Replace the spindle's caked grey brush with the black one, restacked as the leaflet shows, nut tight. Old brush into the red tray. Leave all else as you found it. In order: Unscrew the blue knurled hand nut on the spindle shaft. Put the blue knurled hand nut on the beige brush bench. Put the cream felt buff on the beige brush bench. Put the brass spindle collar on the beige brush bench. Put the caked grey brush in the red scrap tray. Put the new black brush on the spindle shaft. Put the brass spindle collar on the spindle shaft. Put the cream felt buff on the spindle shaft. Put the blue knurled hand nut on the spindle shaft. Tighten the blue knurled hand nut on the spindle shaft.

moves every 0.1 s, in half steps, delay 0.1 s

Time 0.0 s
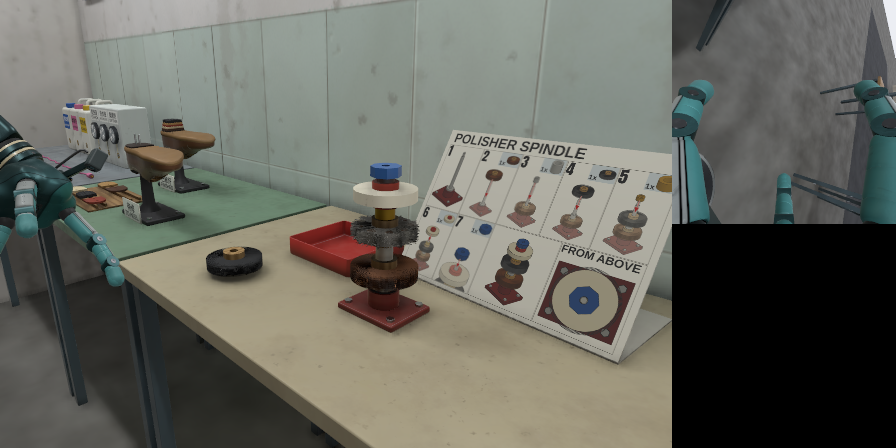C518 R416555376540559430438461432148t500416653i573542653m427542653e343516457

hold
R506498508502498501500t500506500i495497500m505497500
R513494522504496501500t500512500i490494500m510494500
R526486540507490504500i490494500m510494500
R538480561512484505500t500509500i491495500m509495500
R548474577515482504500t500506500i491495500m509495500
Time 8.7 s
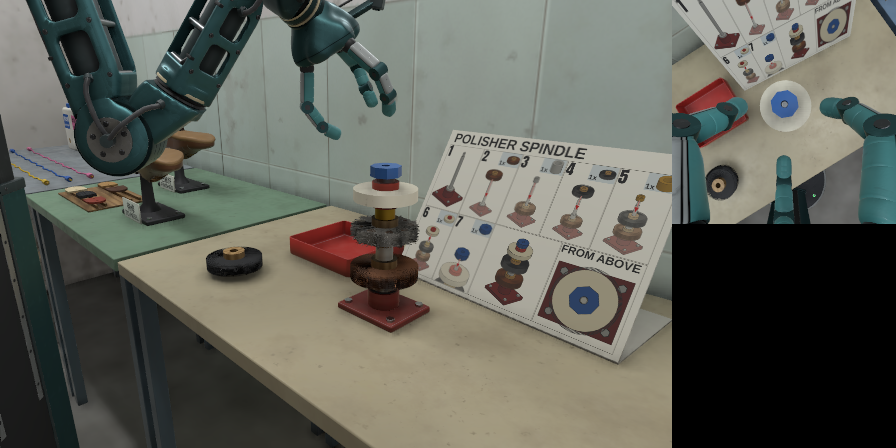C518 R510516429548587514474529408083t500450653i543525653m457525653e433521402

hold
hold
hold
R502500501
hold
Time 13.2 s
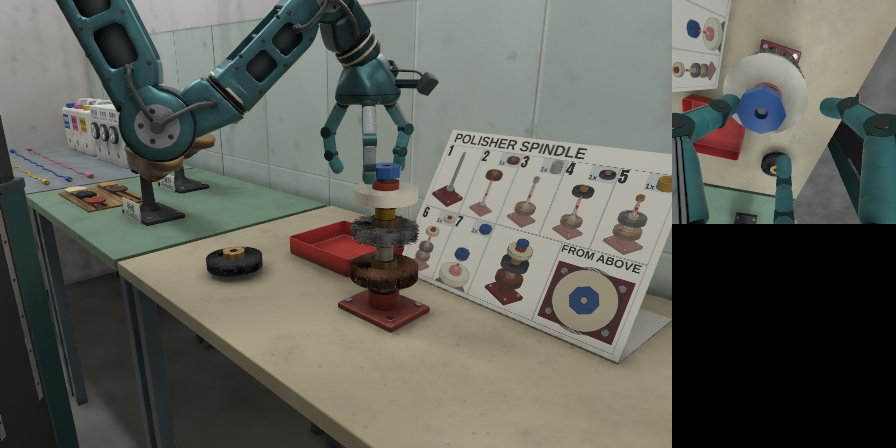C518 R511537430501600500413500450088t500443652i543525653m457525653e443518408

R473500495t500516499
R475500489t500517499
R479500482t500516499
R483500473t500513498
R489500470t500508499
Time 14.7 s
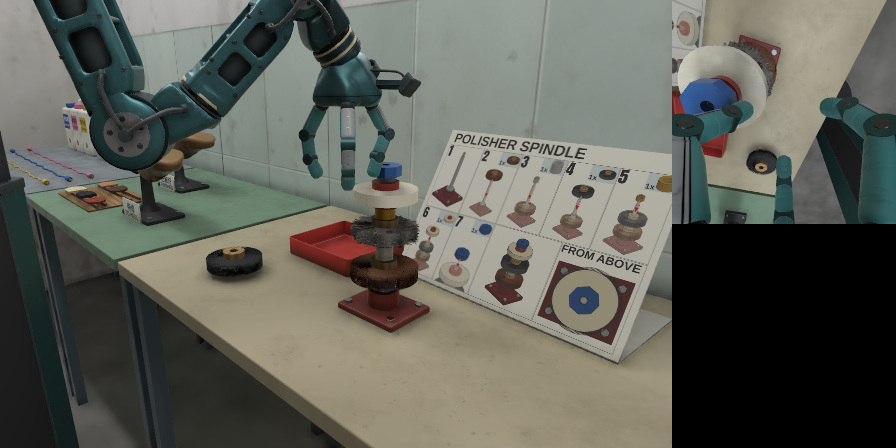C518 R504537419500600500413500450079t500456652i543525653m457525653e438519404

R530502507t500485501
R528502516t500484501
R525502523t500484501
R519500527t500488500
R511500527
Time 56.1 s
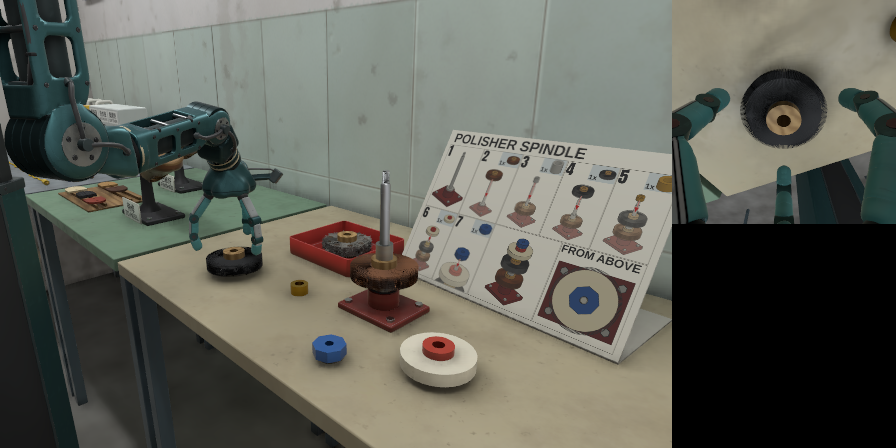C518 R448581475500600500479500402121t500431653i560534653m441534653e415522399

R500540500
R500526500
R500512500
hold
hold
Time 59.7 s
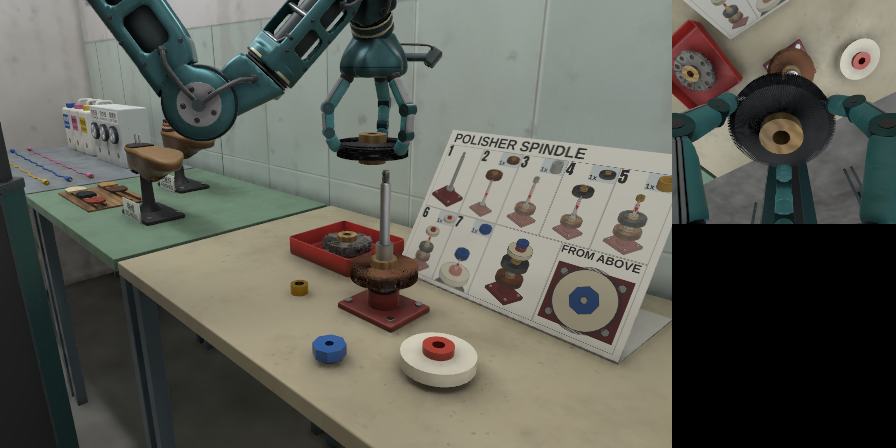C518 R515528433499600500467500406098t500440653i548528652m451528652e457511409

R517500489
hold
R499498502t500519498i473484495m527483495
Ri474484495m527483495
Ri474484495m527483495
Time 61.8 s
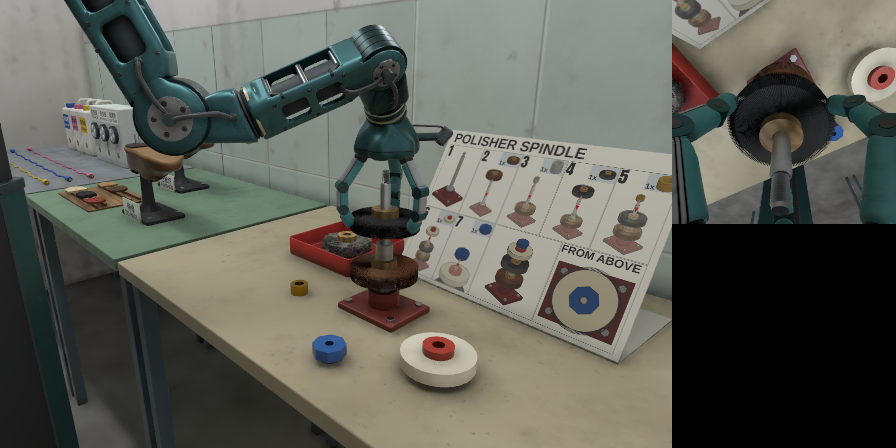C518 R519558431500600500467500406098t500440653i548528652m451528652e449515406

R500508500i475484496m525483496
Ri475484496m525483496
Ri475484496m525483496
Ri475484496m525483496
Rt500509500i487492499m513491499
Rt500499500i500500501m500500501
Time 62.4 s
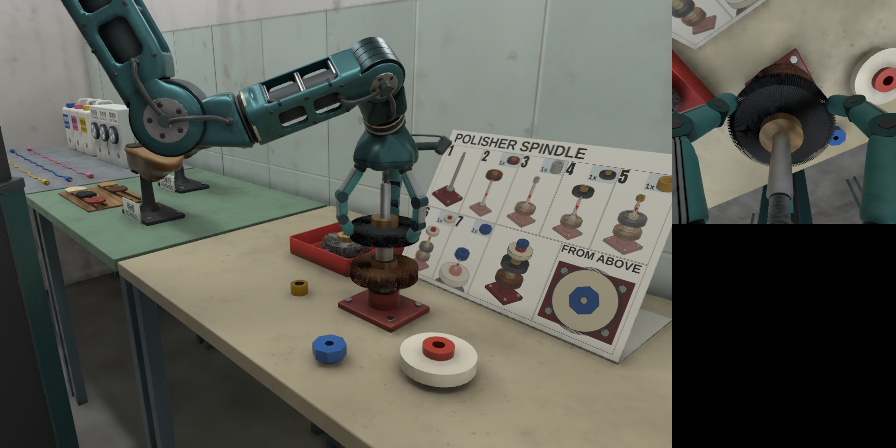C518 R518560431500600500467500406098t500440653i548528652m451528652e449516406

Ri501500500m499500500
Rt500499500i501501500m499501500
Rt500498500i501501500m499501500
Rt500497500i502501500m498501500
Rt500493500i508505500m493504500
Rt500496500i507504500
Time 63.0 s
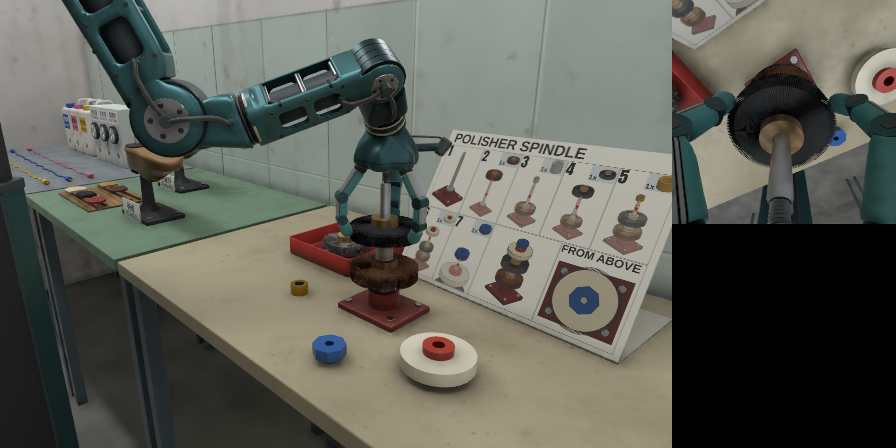C518 R519561431500600500467500406104t500437653i551529653m448530653e449516406

Rt500498500m496503500
Rt500501500
hold
hold
R500492500
R500480500
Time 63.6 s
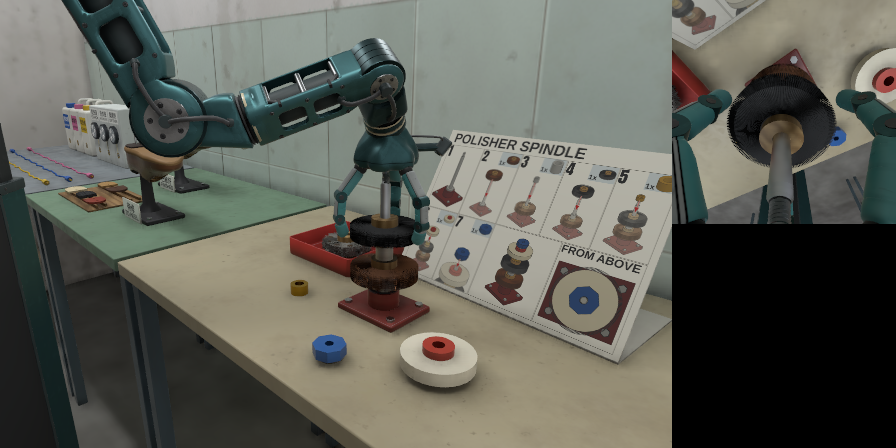C518 R519560431500600500467500406116t500434653i557533653m443533653e449516406

R500470500
R500466500
R500474500
R500488500
hold
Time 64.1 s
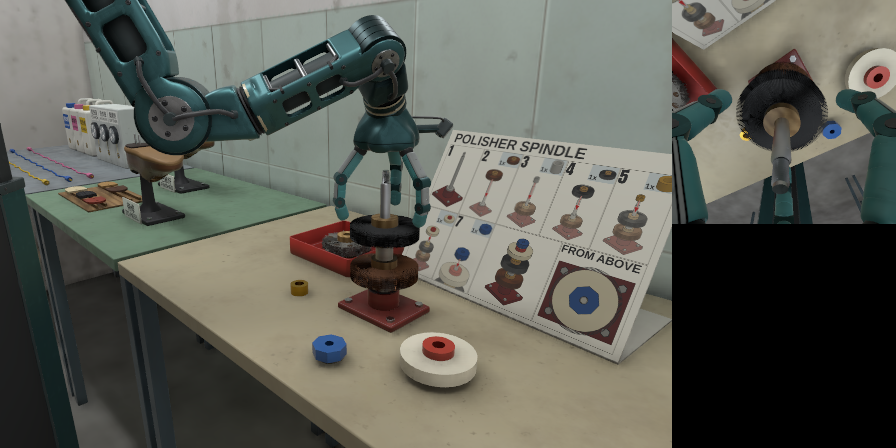C518 R519553431500600500467500406116t500434653i557533653m443533653e450515406

hold
hold
R500484500t500506500i496498500m504498500
R500466500t500512500i491495500m509495500
R500446500t500512500i490494500m510494500
R500434500i490494500m510494500
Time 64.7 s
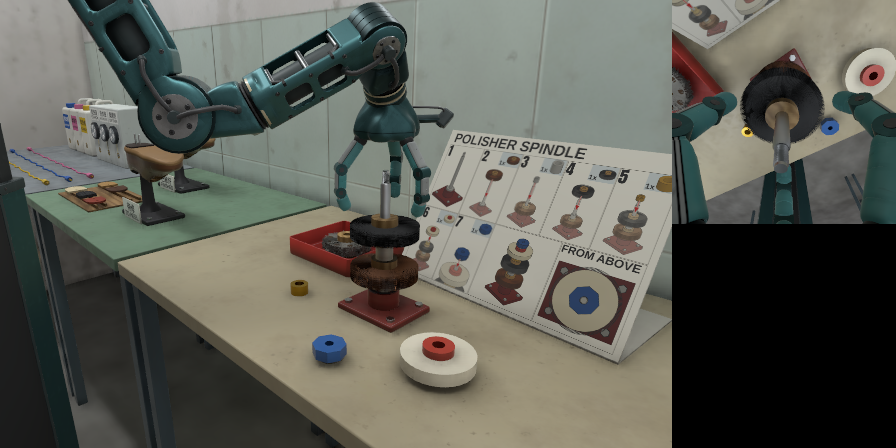C518 R518549431500600500467500406103t500441653i552530653m448530653e451515406

R500428500t500504500i490494500m510494500
R497434500500500500500t500503500i490494500m510494500
R488452505502500494500t500504500i490494500m510494500
R474470512504498485500t500507500i490494500m510494500
R454490521509498476500t500511500i489494500m511494500
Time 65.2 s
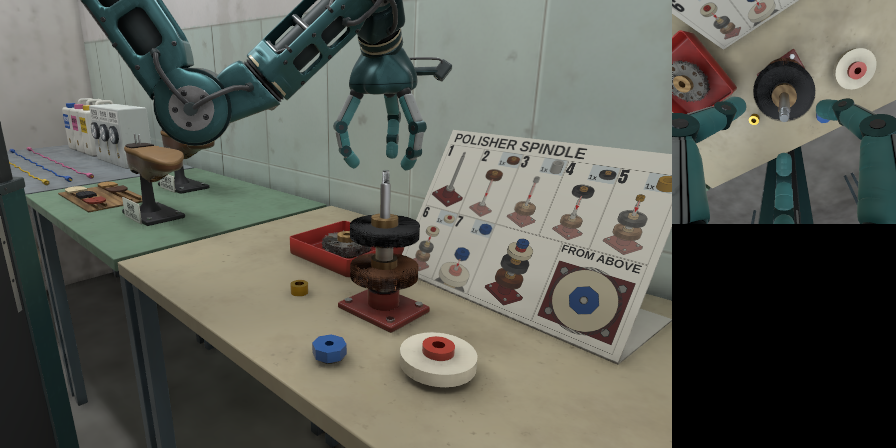C518 R517533432504600502467503406076t500449653i538522653m462522653e456512407

R434506528513498469500t500512500i490494500m510494500
R421524533516496469500t500512500i495497500m505497500
R418536536517494470500t500509500i499499500m501499500
R419552537519494474500t500506498i491495497m509495497
R424566535517494480500t500502500i498499500m502499500
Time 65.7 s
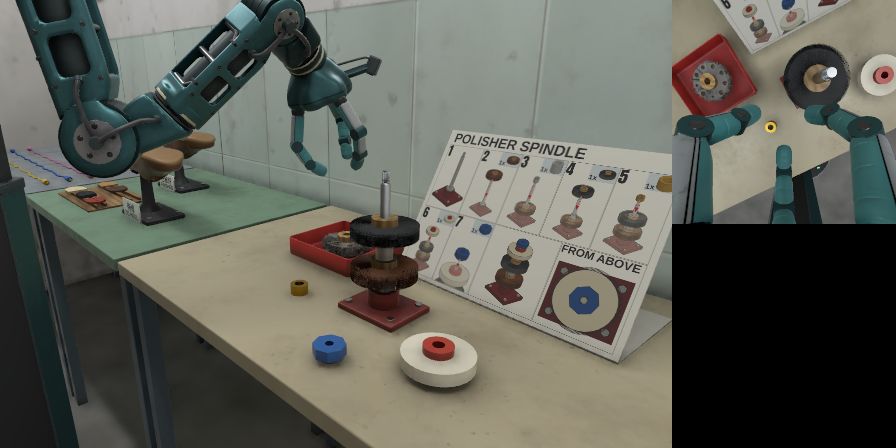C518 R501536440528595513473521406051t500464653i528516653m472516653e427521404

R434580528511494493500t500504499i496497499m504497499
R447590523505494504500t500512497i488493495m512493495
R462598520497494513500t500502501i502501501m498501501
R473602517489494519500t500499501
R487598513482496524500
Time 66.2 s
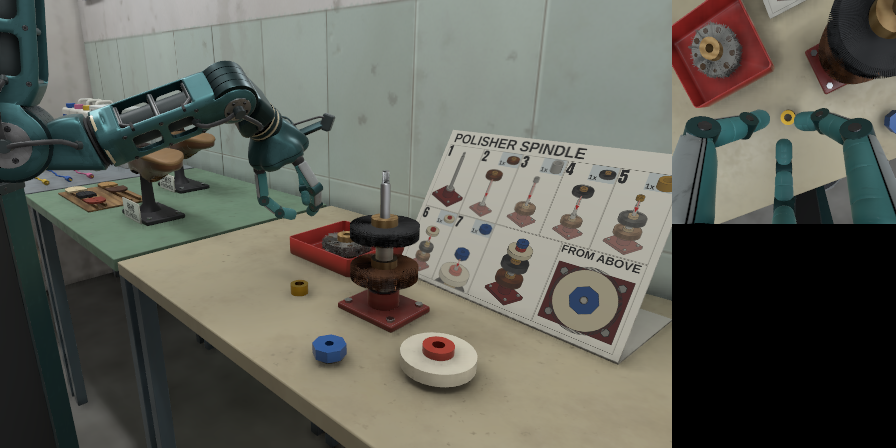C518 R485558448531593521479528406029t500474650i518511649m482511649e403521396

R494592508478496529500
R499580504480496530500
R500568503483496527500
R502548501486498520500
R502530501490498512500
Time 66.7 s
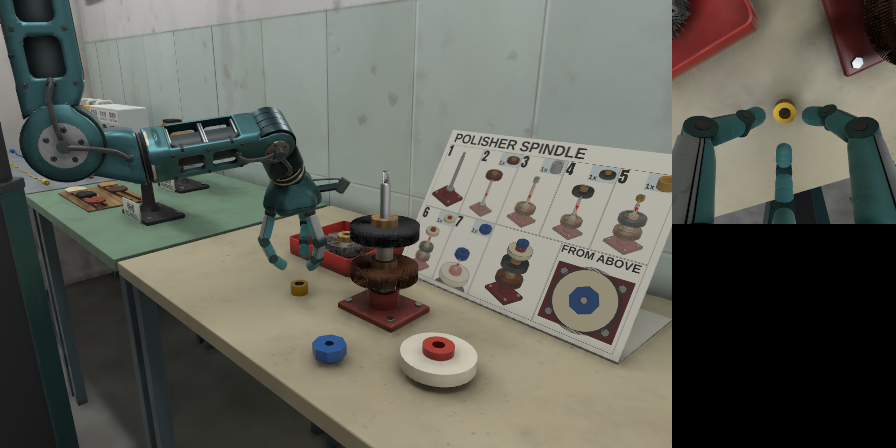C518 R483583449504600503478504402044t500469652i526515653m474515653e416522401

R500514500495498506500
R498504499499500502500
hold
hold
R502508501
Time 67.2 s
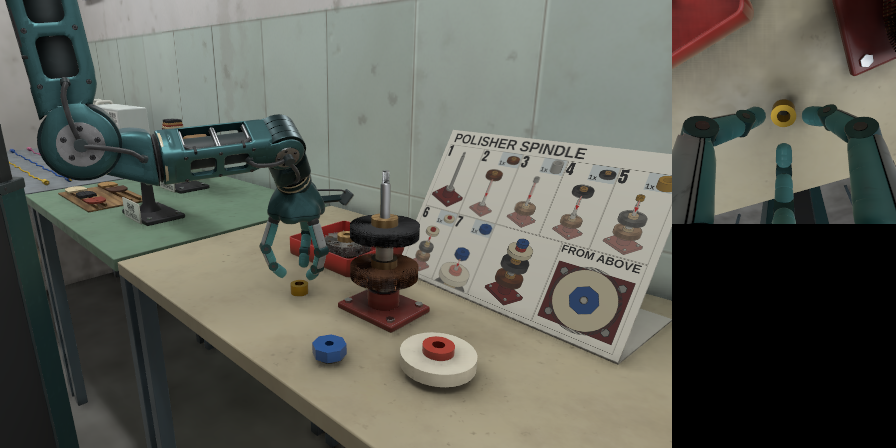C518 R482586449500600500479500402044t500469652i526515653m474515653e420522403

R502518501
R500530500
R500534500
R500530500
R500520500
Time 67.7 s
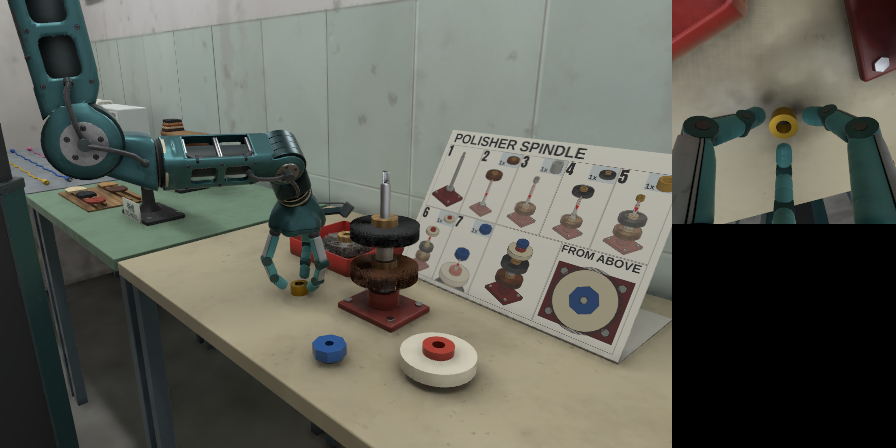C518 R483592449500600500479500402044t500469652i526515653m474515653e420522403

R500510500
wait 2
Rt500502500i497498500m503498500
Rt500508500i492495500m508495500
Rt500504500i498499499m502499499
Rt500505498i493496497m507496497
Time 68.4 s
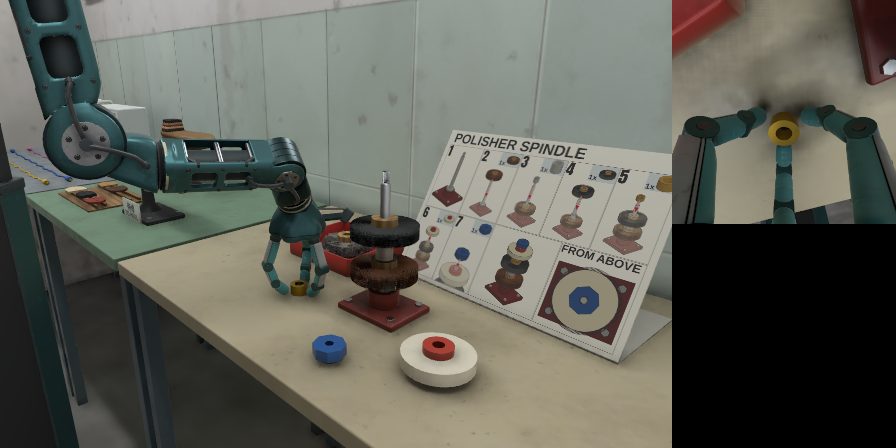C518 R483594449500600500479500402039t500472652i524514653m476514653e421522404

Rt500511496i486492493m515492493
Rt500516494i479488490m521488490
Rt500515494
hold
R500498500
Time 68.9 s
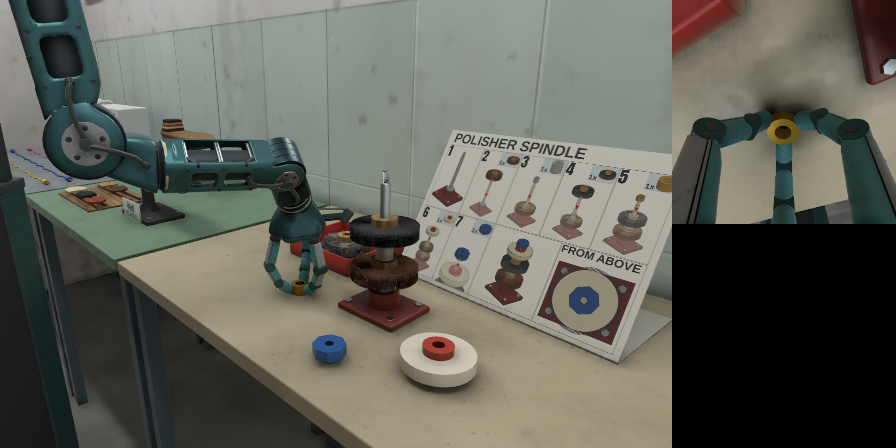C518 R482594449500600500479500402026t500478651i518510651m482510651e421522404

R500486500
R500468500
R507442498500502500500
R514422493
R523408488500504500500
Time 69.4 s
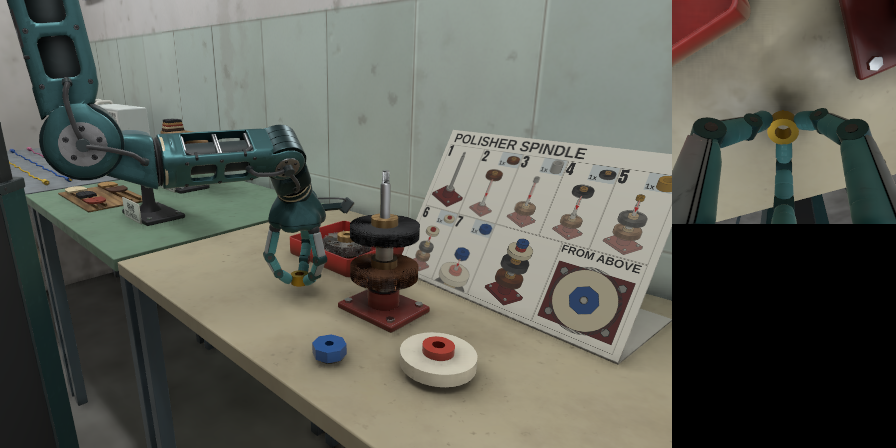C518 R483589449500600500479500402026t500478651i518510651m482510651e420522403

R530400486500506500500
R533398486499506502500
R534398484499504502500
R538398482499504502500
R542402481499506502500
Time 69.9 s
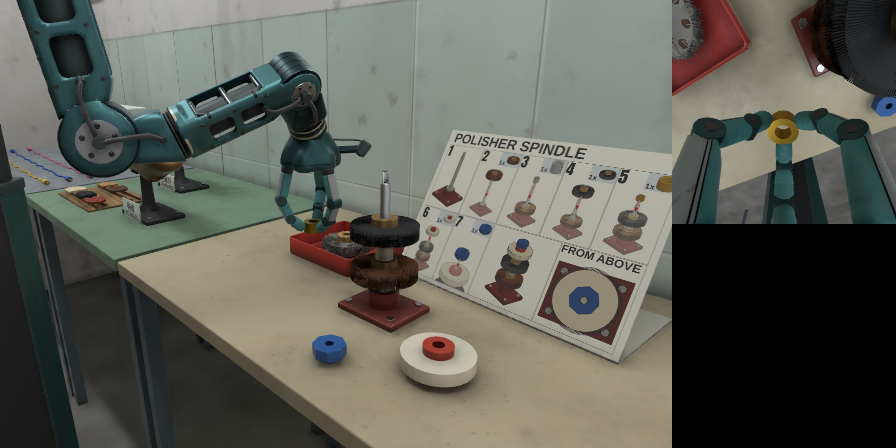C518 R490561445500600501474501403026t500478651i518510651m482510651e426521405

R546404479500506500500
R551408477500504500500
R559414474499504502500
R564428470499504502500
R568456468500504500500
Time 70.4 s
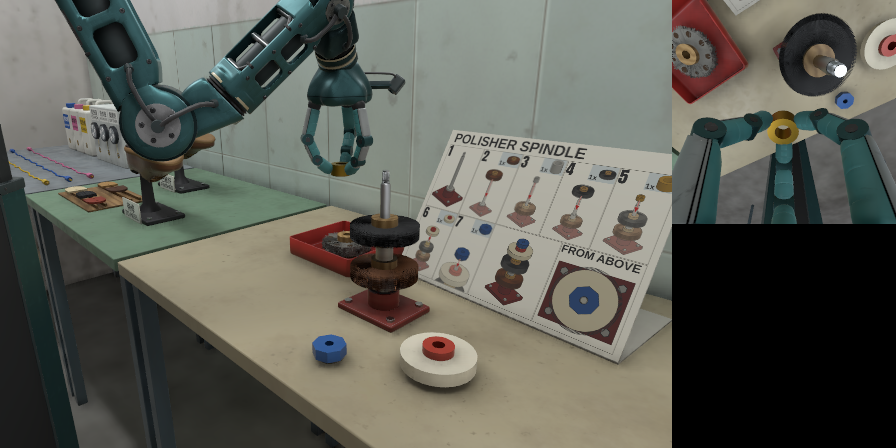C518 R503536439500600501470501405026t500478651i518510651m482510651e446516409

R567486470500504500500
R552504476
R535510483498502499500
R515508492
R504502498
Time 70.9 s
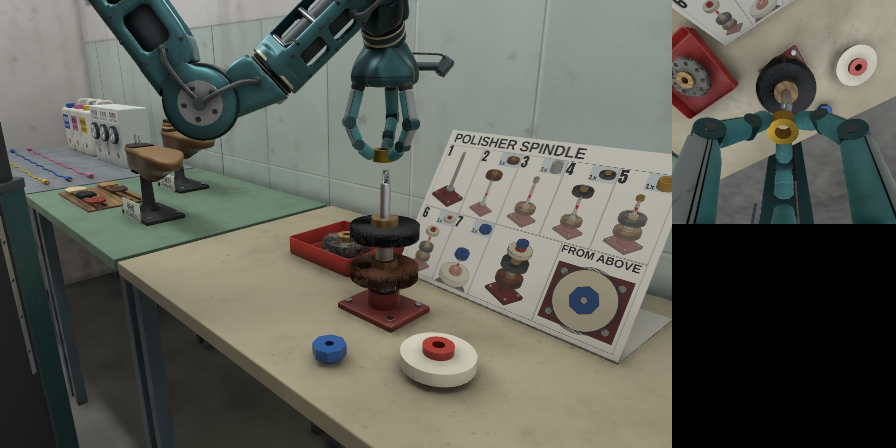C518 R518531432499600500467500406026t500478651i518510651m482510651e458511407

R500500500
hold
R500502500
R500508500
R500516500
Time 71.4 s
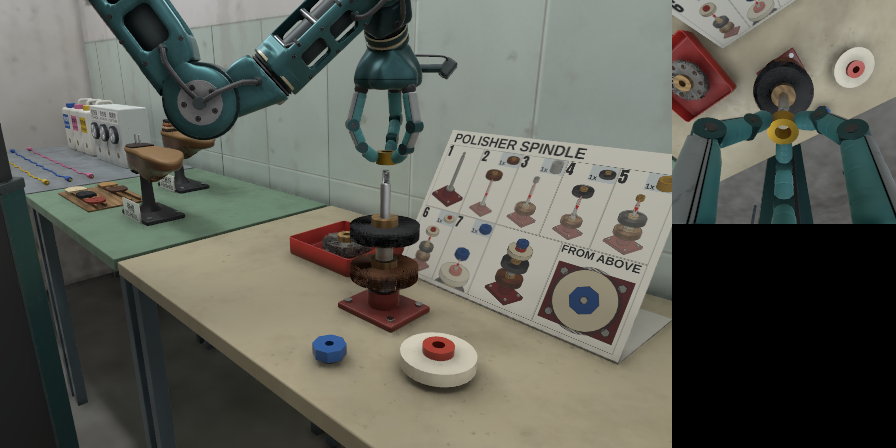C518 R519532431500600500467500406026t500478651i518510651m482510651e458511407

R500522500
R498526499
R497526500
R500526500
R500532500
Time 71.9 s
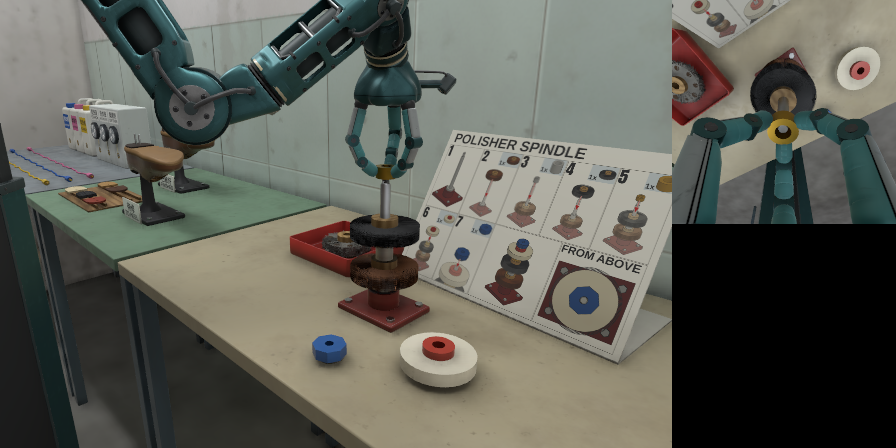C518 R519538431500600500467500406026t500478651i518510651m482510651e456512407

R500540500i483489491m517489491
R500550500i483489491m517489491
R500554500i483489491m517489491
R500544500i483489490m518489490
R500526500i483488490m517489490
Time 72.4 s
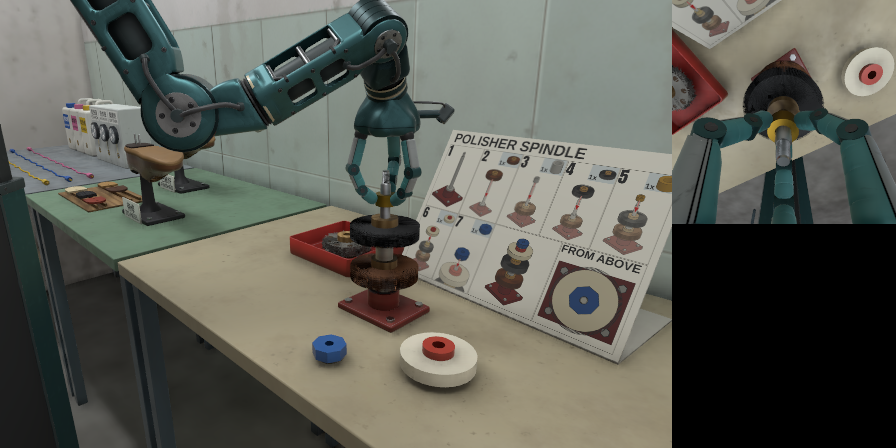C518 R519548431500600500467500406026t500478651i518510651m482510651e452514406

R500512500i483488490m517489490
Ri483488490m517489490
Ri483488490m518489490
Ri483488490m517489490
Rt500511495i487491493m513492493
R500500500500502500500t500504499i495497498m505497498
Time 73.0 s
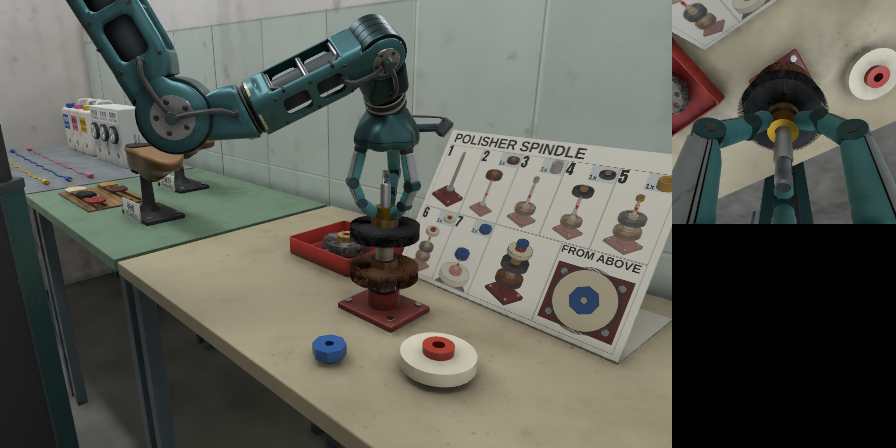C518 R519553431500600500467500406026t500478651i518510651m482510651e450515406

R500500500500504500500t500499500i501500500m499500500
R500500500500506500500t500499500
R500500500500506500500t500498500i501501500m499501500
R500500500500504500500t500498500i502501500m498501500
R500496500500504500500t500494500i506503500m494503500
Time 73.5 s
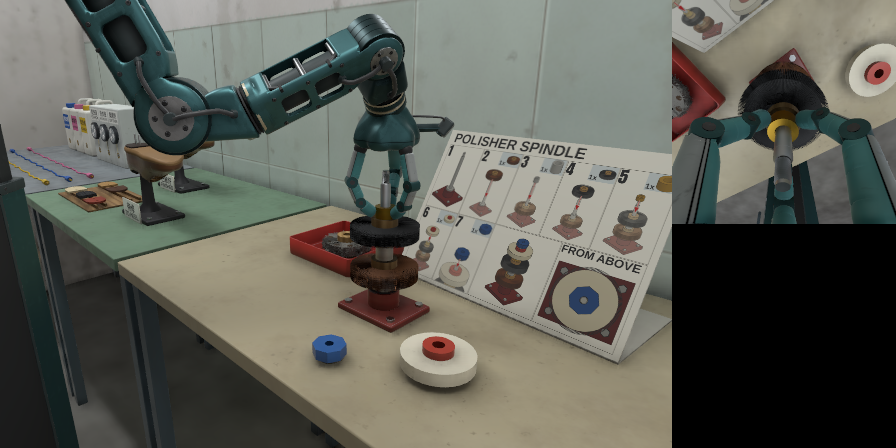C518 R519553431500600500463500407031t500475652i520512652m480512652e450515406

R500484500t500488500i512507500m488507500
R500468500t500483501i515509501m485509501
R502448501t500481501i517510501m483510501
R500434500t500481501i517510501m483510501
R500428500t500481500i517510500m483510500
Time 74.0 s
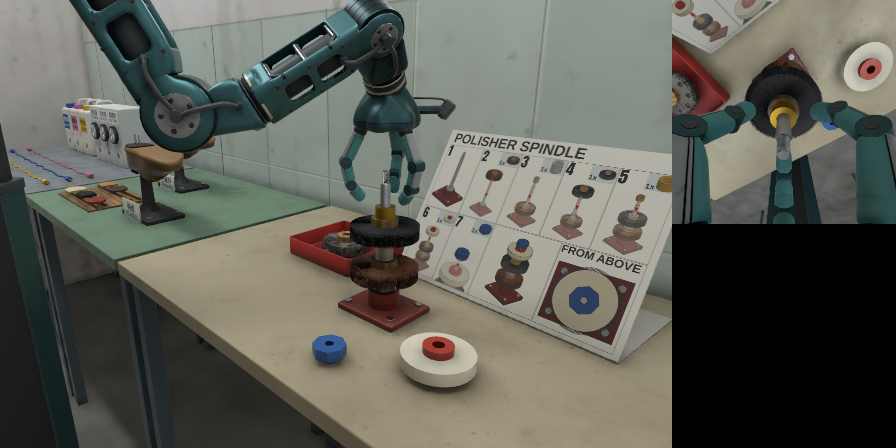C518 R519545432500600500462500408070t500455653i537521653m463521653e451514406

R501434498t500483500i516509500m484509500
R501456498501500496500
R501484496502500491500
R502510488504502485500
R504530480506502477500
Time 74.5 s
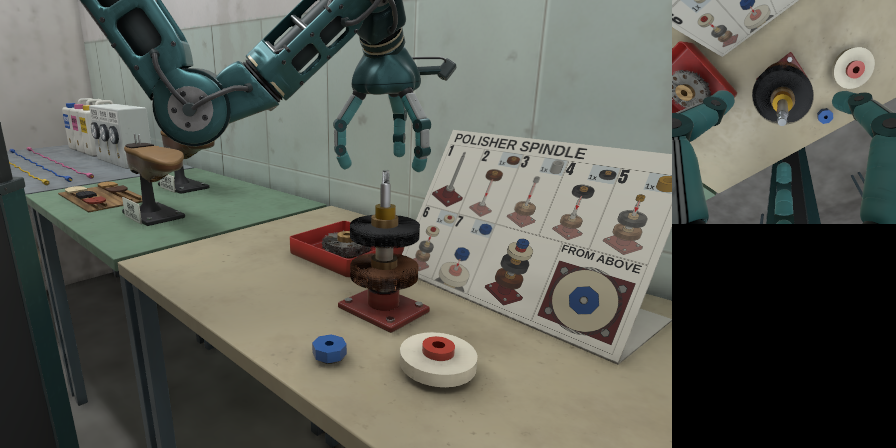C518 R519533431504600501462502408110t500436653i554531653m446531653e455512407

R504540470507502470500
R508546460508504465500
R513548451507504464500
R517550439502506463500
R522552427499506467500
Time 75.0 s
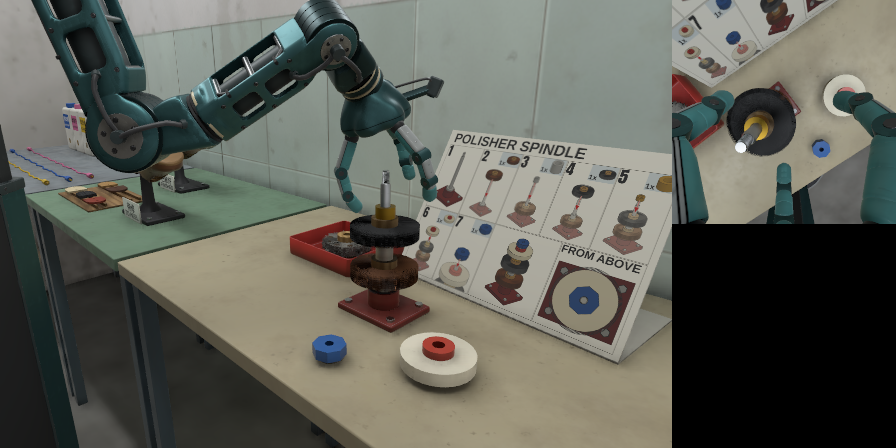C518 R522543422531595507462519409111t500435653i555532653m445532653e437519402

R526556420495508478500
R529558415492508494500
R531560416492508509500
R530558426495506522500
R525560440496506530500
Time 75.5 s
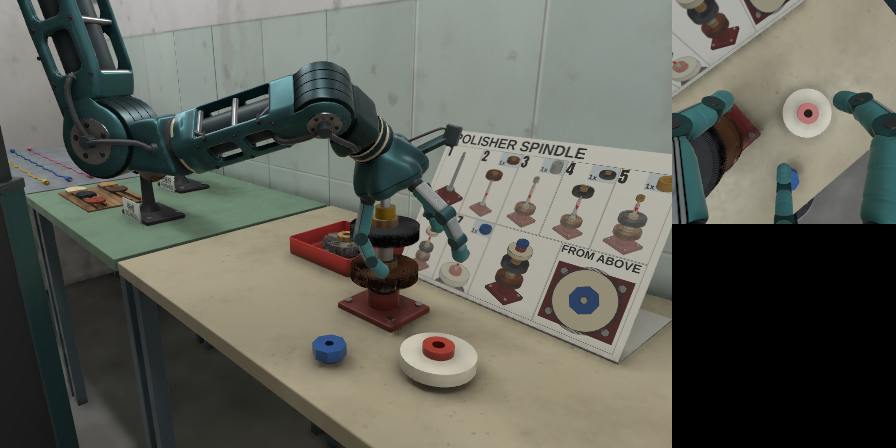C518 R529558401543590501459520411111t500435653i555532653m445532653e433520398

R519558456498506537500
R514556468500504537500
R511552481502502535500
R506548490501502533500
R504536495501502524500
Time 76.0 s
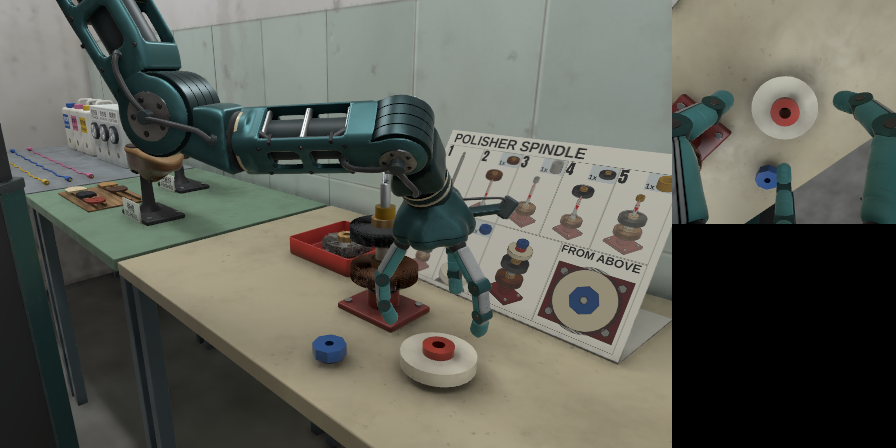C518 R533576389510600499451504413111t500435653i555532653m445532653e453513391

R501522498501502514500
R500510500502502507500
hold
hold
hold
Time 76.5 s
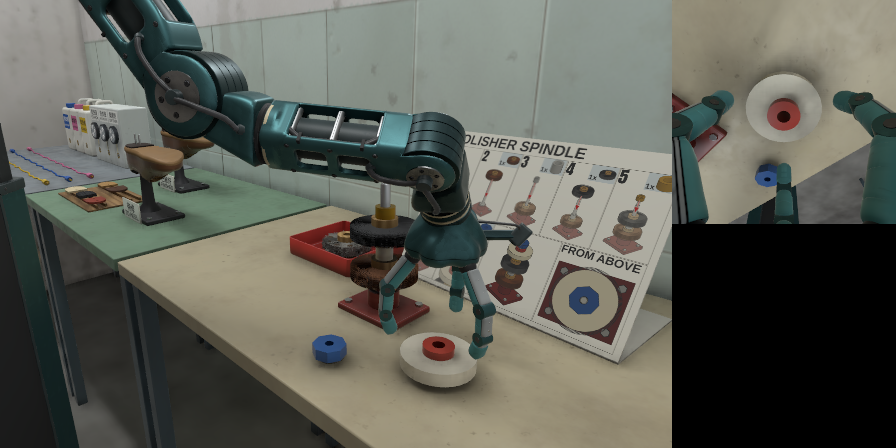C518 R533580389500600500449500414111t500435653i555532653m445532653e462508389

R500512500
R500526500
R500542500
R500550500
R500544500
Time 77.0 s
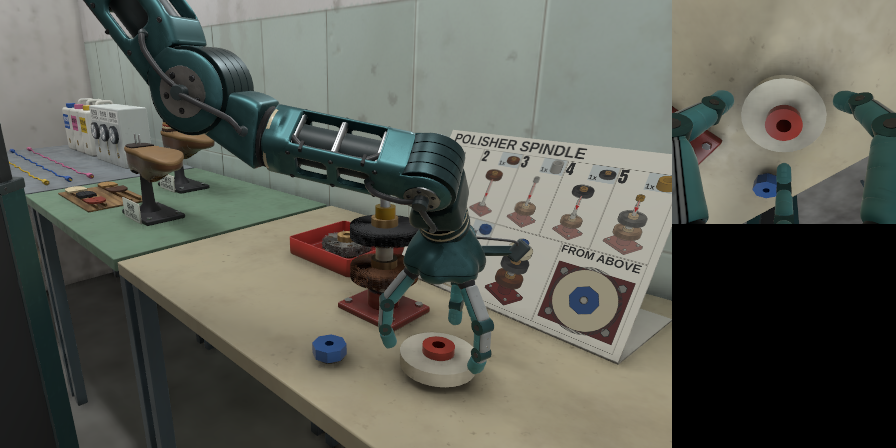C518 R533587389500600500449500414111t500435653i555532653m445532653e463507389

R500528500
R500514500
hold
hold
hold
Rt500505500i498499500m501499500
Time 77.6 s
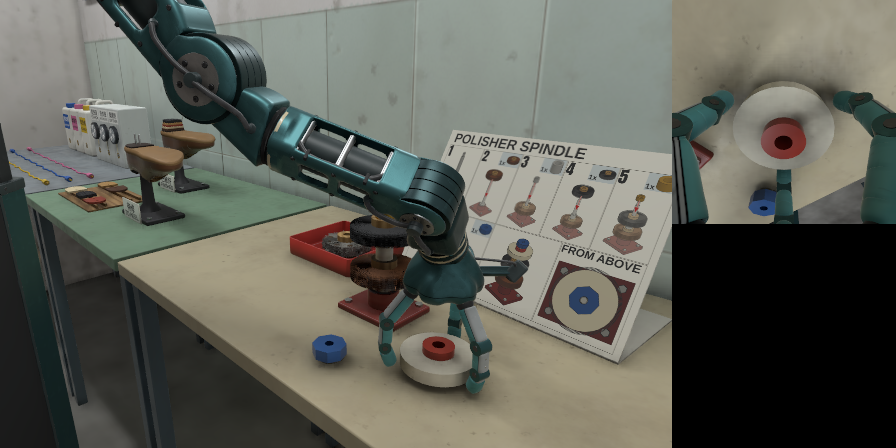C518 R533592389500600500449500414111t500435653i555532653m445532653e467504388

Rt500510500i493496500m506496500
Rt500513500i490494500m509495500
Rm509495500
Rt500501500m505497500
Rt500509499i484491499m516491499
Rt500518497i473485495m527485495
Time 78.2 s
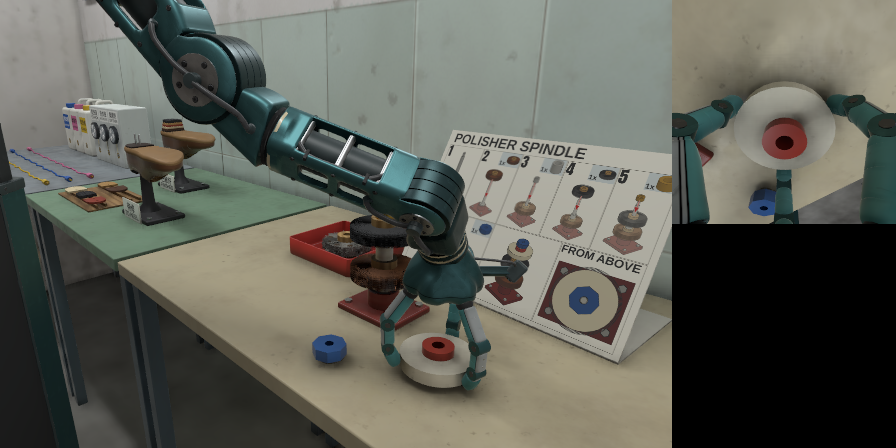C518 R533592389500600500449500414095t500445653i549528653m451528653e467504388

Rt500520497i472484494m528484495
R500498500
R500484500
R500464500
R499436502500496500500
R497412503500494500500
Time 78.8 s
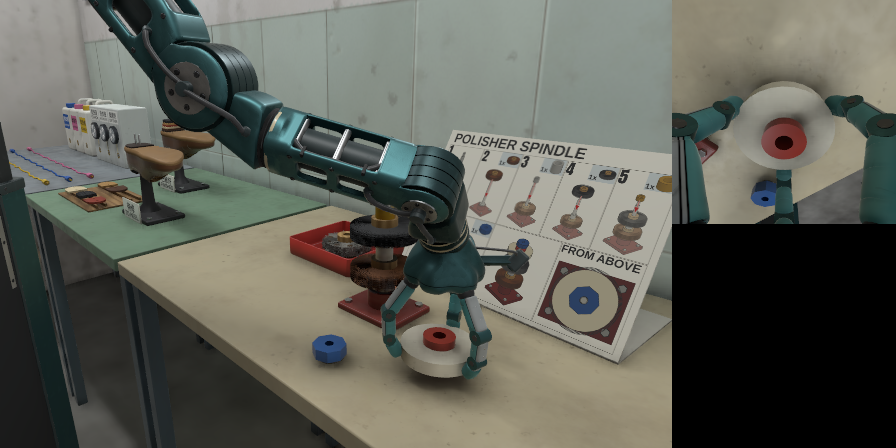C518 R533587389500600500450501414092t500446653i547527653m452528653e465506388

R496396507499494502500
R496392515499494502500
R493390520500492500500
R491392526502492501500
R488396537500494503500
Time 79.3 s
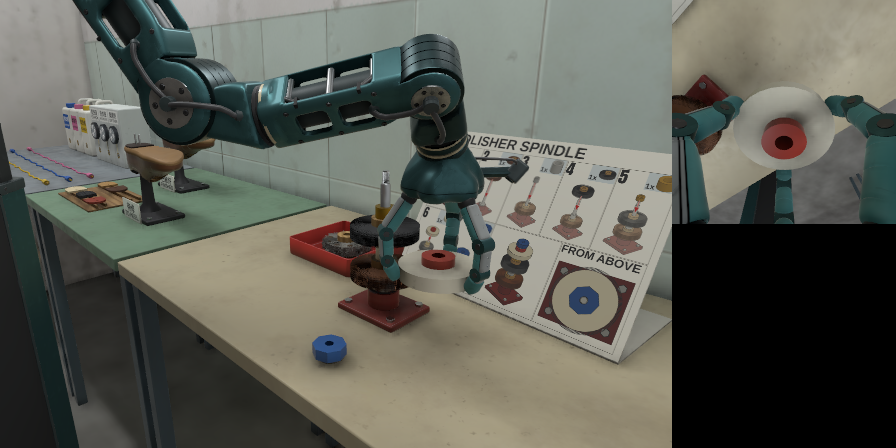C518 R532562391501600500455500411092t500446653i547527653m452528653e459510391

R484400547499494502500
R480408561499492502500
R477420574502492501500
R474438587502492501500
R469456596502492501500
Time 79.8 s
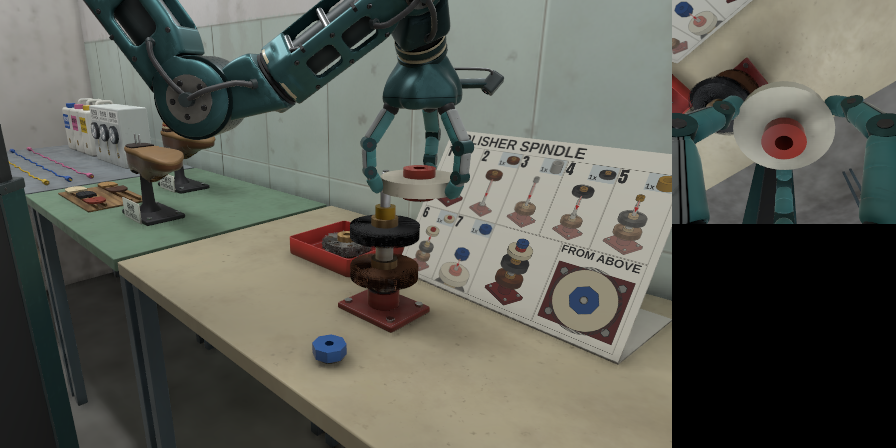C518 R526535407501600500461500408092t500446653i547527653m452528653e461509396

R466474597500494503500
R468486591502494501500
R475494570500496500500
R484498547500496500500
R493500520
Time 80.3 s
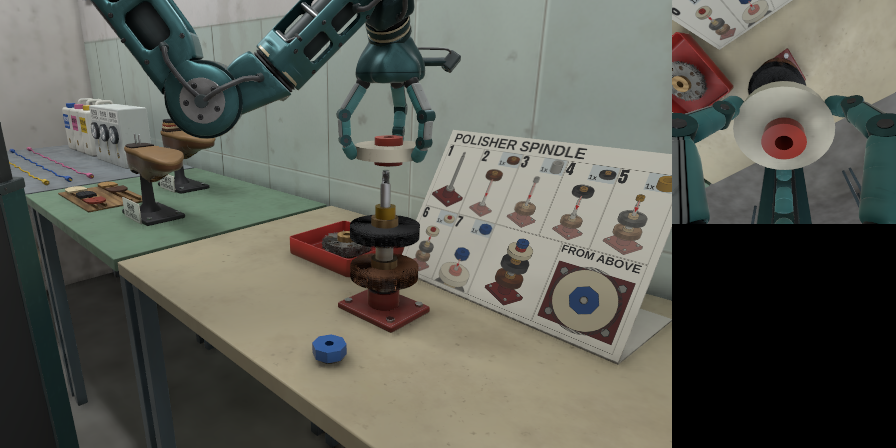C518 R519530430500600499466499406092t500446653i547527653m452528653e460510406

R499500504
hold
Ri474484495m526484495
R500502500i474484495m526484495
R502510501i474484495m526483495
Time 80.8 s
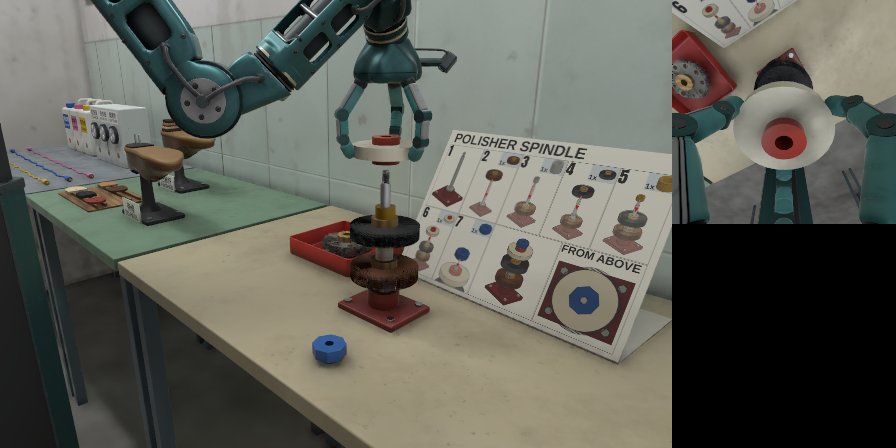C518 R519530432500600500467500406092t500446653i547527653m452528653e459510407

R503518500i474484495m526483495
R501524498i474484495m526483495
R500526500i474484495m526483495
R500528500i474483495m526483495
R500530500i474483495m526483495
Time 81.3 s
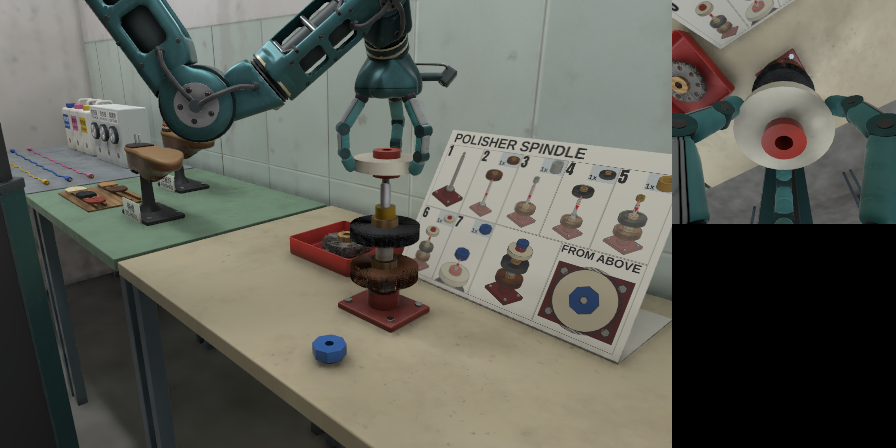C518 R519536432500600500467500406092t500446653i547527653m452528653e457511407

R498538499i474483495m526483495
R500546500i474483495m526483495
R500542500i474483495m526483495
R500528500i474483495m526483495
R500514500i475483495m526483495
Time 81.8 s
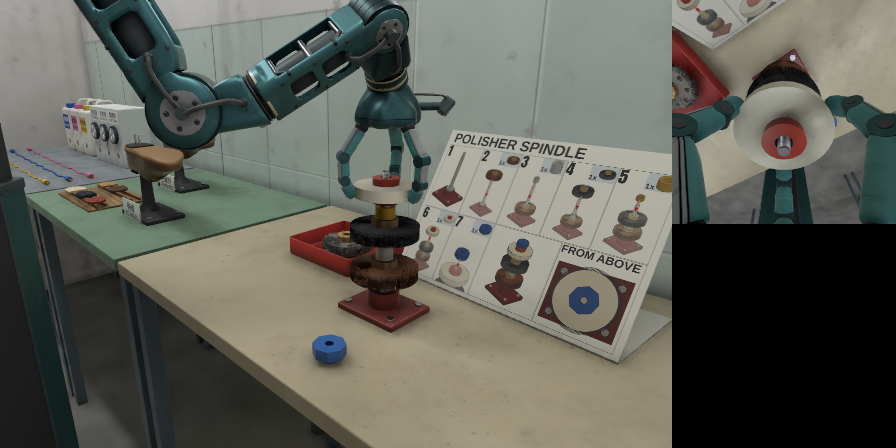C518 R519546432500600500467500406092t500446653i547527653m452528653e453514407

Ri475483495m526483495
Ri475483495m526483495
Ri475483495m526483495
Rt500514499i481487497m520487497
Rt500505500i493496500m507495500
Rt500499500i501500500m499500500
Rt500499500i501501500m499501500
Rt500498500i501501500m499501500
Rt500498500i502501500m498501500
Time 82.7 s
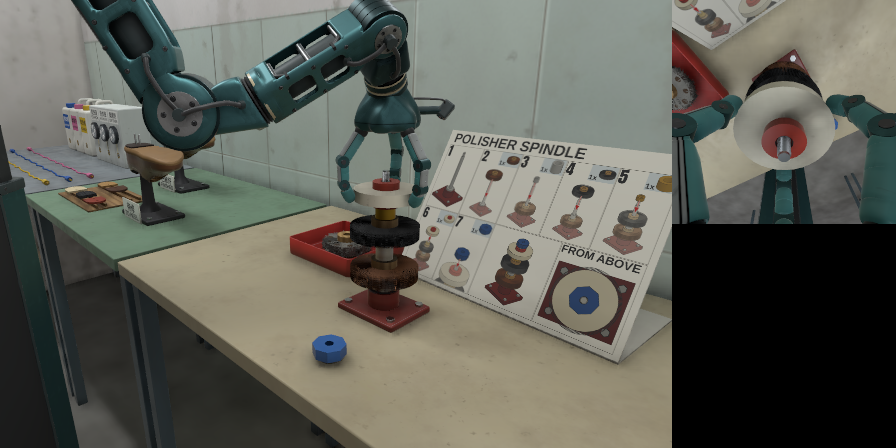C518 R519547432500600500467500406096t500445653i549528653m450529653e452514406

Rt500494500i505503500m495503500
Rt500494500i505503500m495503500
Rm497502500
hold
R500498500
